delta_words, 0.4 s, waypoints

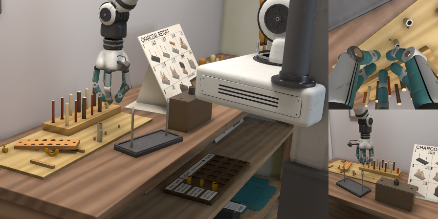R -133 454 1599, 0 100 0, -89 0 46, 27, tips 0 -22 147, 20 -7 146, 13 17 147, -13 17 147, -20 -7 147. Base. Camera 580, 2 29 96, 100 -6 0

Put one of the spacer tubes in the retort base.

R left 33 down 25 near 21 ccw 2t500500501i501500500m500500500r499501500l500500501
